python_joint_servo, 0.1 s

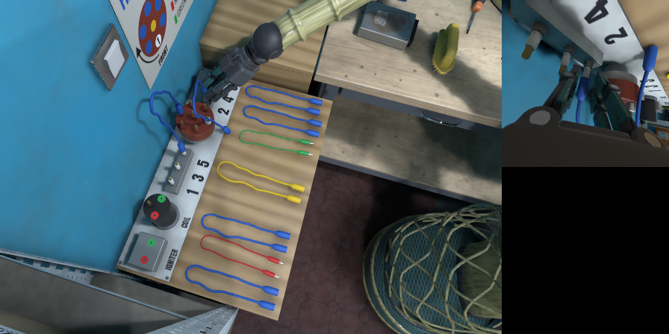R joints 111 43 46 81 -78 -20 13, 1010 -328 95, 66 27 -71, -38 93 0, 27. Torso joints 583. Camera 827 220 953, 4 -36 -93, -99 -15 2
arm.servo_j([1.941, 0.752, 0.801, 1.413, -1.370, -0.351, 0.223])
arm.gripper.move(0.027)
torso.move(0.583)

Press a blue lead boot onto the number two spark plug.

arm.servo_j([1.944, 0.755, 0.798, 1.417, -1.372, -0.350, 0.226])
